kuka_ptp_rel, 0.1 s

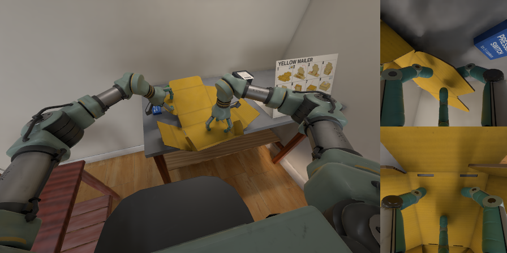R joints 80 47 -82 101 -136 111 38, 516 -262 19, 6 -2 -100, -93 35 -7, 78, tips 0 -47 147, 40 23 147, -41 23 147. L joints 82 15 -81 65 -110 62 104, 687 -40 77, 35 -55 -75, 36 82 -44, 44, tips 0 30 133, 27 -15 133, -26 -15 133. Torso joints 268. Base. Camera 101 -19 504, 67 -15 -73, -22 -97 0

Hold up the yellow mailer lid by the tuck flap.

R: GRIP(74.7)
L: PTP_REL {A1 1.05, A2 0.40, A3 -0.37, A4 1.07, A5 0.84, A6 1.00, A7 -4.00}
